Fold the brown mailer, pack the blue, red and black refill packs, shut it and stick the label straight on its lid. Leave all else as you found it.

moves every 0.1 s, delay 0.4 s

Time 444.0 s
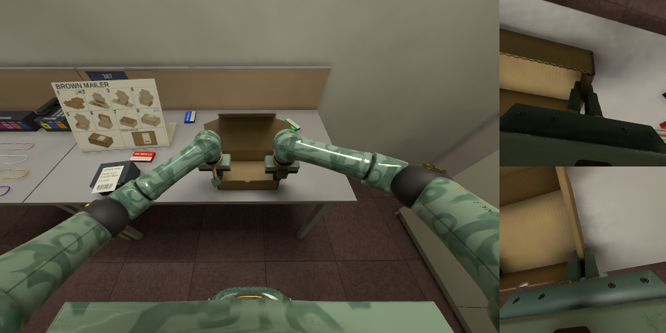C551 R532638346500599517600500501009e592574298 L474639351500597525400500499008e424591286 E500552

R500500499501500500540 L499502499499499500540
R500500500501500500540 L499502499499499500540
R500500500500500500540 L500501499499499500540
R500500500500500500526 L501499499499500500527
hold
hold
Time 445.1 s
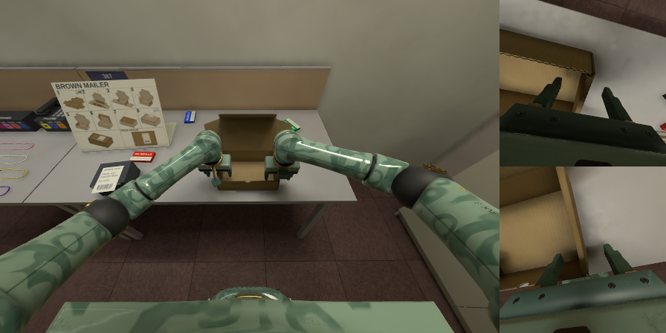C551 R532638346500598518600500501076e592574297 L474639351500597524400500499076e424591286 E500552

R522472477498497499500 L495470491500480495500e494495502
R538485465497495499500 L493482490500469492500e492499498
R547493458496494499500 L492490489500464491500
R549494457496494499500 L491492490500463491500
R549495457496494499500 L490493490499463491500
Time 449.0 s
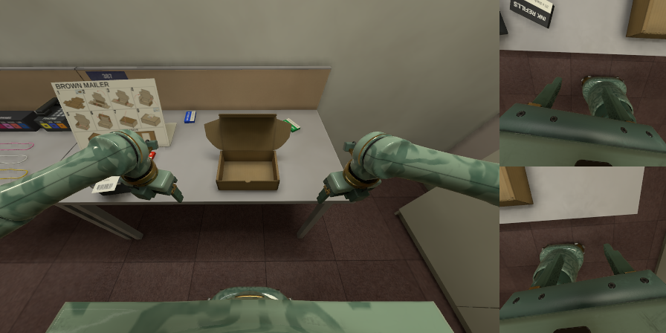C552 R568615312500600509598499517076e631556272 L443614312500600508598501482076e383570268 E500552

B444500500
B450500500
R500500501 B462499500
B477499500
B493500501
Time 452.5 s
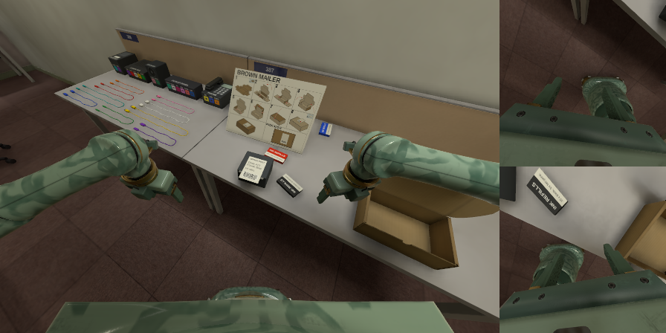C551 R568615312500600509598499517076e633556269 L443614312500600509598501482076e385570268 E500552

B523522529
B521520527
B520518526
B518517524
B516515521
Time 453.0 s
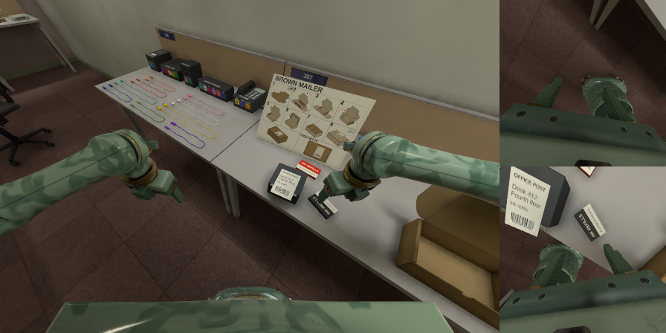C551 R568615312500600509598499517076e633556270 L443614312500600508598501482076e385570268 E500552

B514513518
B512511515
B510509512
B507507509
B505505507
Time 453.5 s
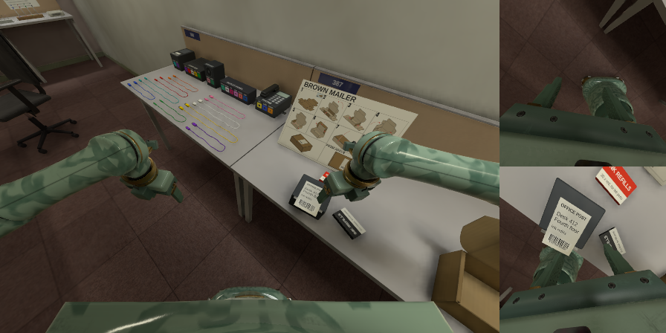C551 R568615312500600509598499517076e632556271 L443614312500600508598501482076e384570268 E500552

hold
B502499501
B505495500
B510490500
B515485500
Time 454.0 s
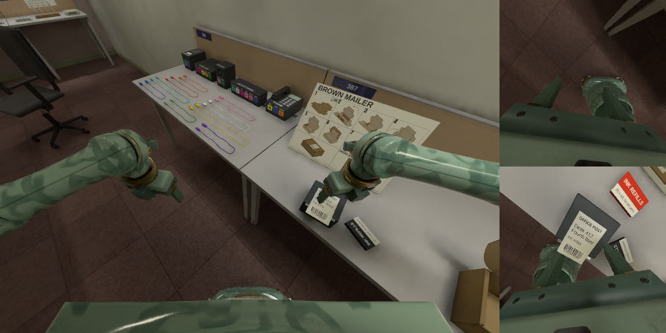C551 R568615312500600509598499517076e632556272 L443614312500600509598501482076e384570268 E500552

B520480500
B523477499
B526474499
B527473500
B527473500
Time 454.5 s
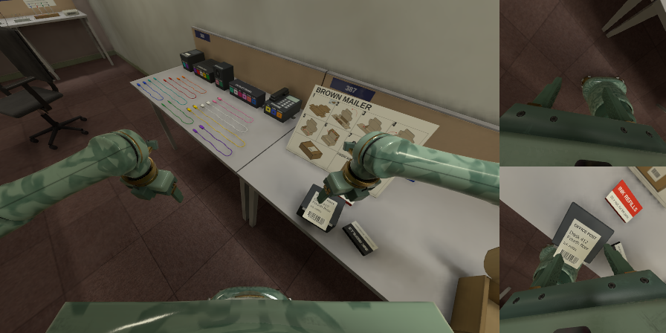C551 R568615312500600509598499517076e630556271 L443614312500600509598501482076e382570267 E500552

B525475500
B523477500
B519480500
B515485500
B510490500
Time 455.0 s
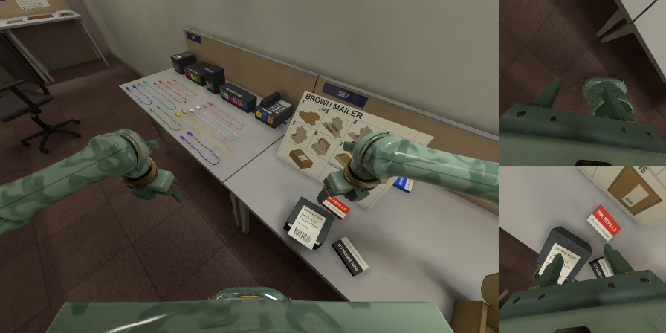C551 R568615312500600509598499517076e630556271 L443614312500600508598501482076e382570266 E500552

B505495500
hold
hold
hold
hold
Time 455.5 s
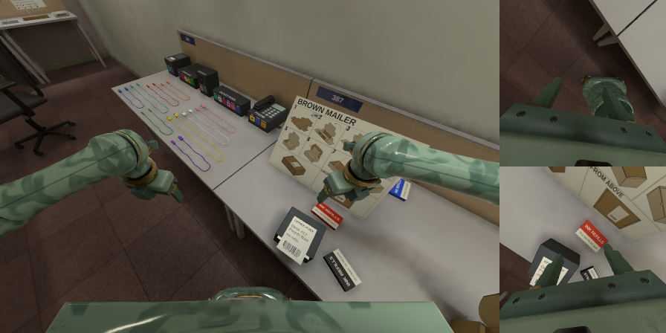C551 R568615312500600509598499517076e631556272 L443614312500600508598501482076e383570267 E500552

R517504501500502500500
R535507501501504500500
R551509496501505500500
R558509490501506500500
R562508486501506500500
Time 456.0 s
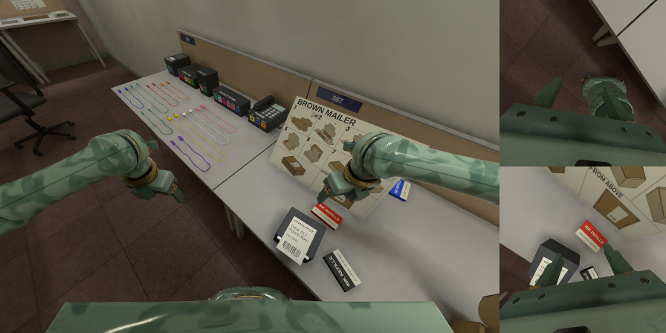C551 R568615312500600509598499517076e631556272 L443614312500600509598501482076e383570268 E500552

R562507485501507499500
R562507486502508499500
R563508486502508500500
R563507487502509500500
R562507488501510499500
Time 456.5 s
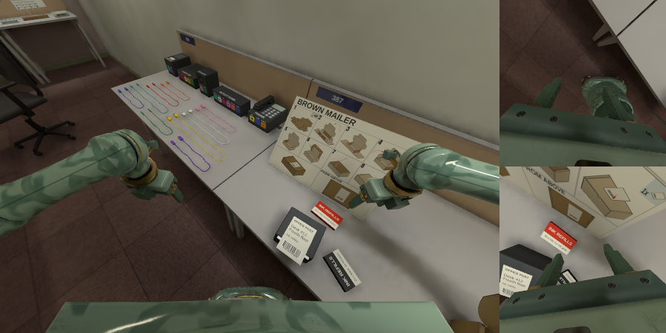C551 R596620309501599510600499507076e641549252 L443614312500600509598501482076e383570268 E500552

R563507492501512499500
R564508496502513499500
R562509505503516499500
R558510516503518499500
R546510534504521499500
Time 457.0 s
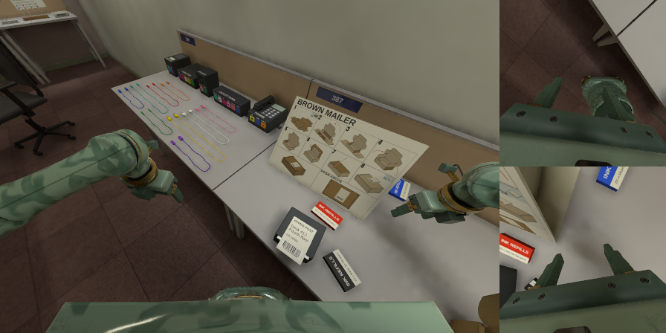C551 R629624302503599512600498491076e644536234 L443614312500600509598501482076e383570268 E500552

R531510549504523499500
R511509558504522499500
R495507560503519499500e488529549
R487505554502514499500
R485502543502510499500
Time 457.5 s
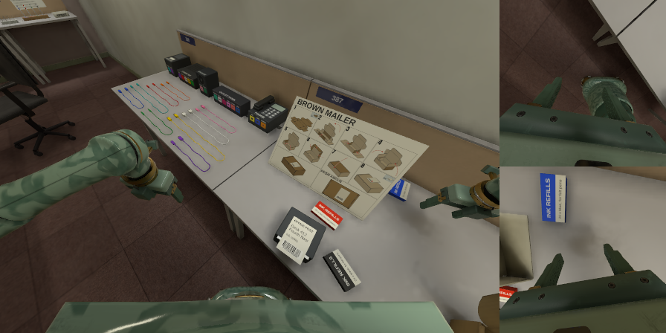C551 R657629311508598516591499460076e644539237 L443614312500600509598501482076e383570268 E500552

R489501524
R494500510501502499500
hold
hold
hold
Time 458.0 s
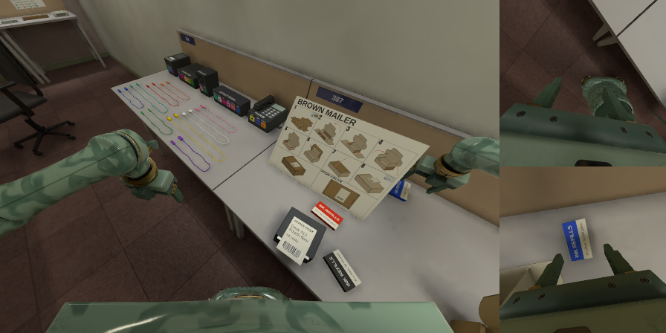C551 R655632336513598517577500436076e638552259 L443614312500600509598501482076e383570268 E500552

hold
R502512501
R503525502
R503530503
R503526504
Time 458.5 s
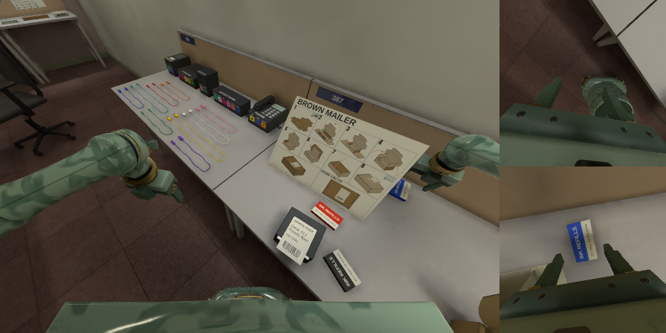C551 R655632338514597517577500436076e637553261 L443614312500600509598501482076e383570268 E500552

R503521503
R502518503
R501510501
R500503500
hold
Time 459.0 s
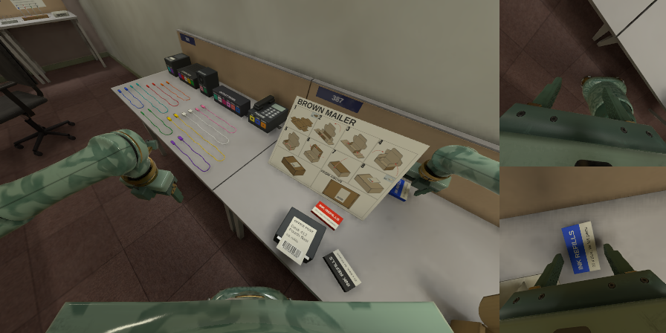C551 R656644339514598517577500436076e634559266 L443614312500600509598501482076e383570268 E500552

hold
R500500500500499500500
R501500500500499500497
R500499500
hold
R500499500500500500497
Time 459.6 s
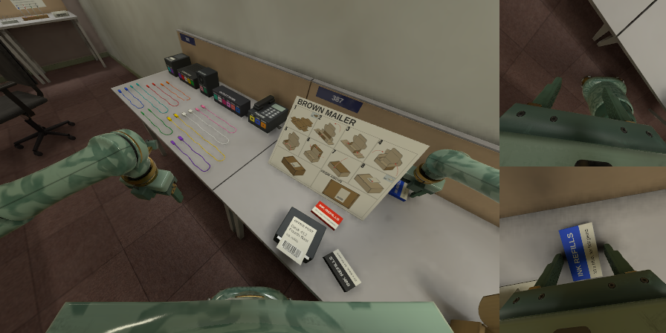C551 R657648340514597517577500436076e632562268 L443614312500600509598501482076e383570268 E500552

hold
R500500500500500500497
hold
R500499499500500500497
R500499499
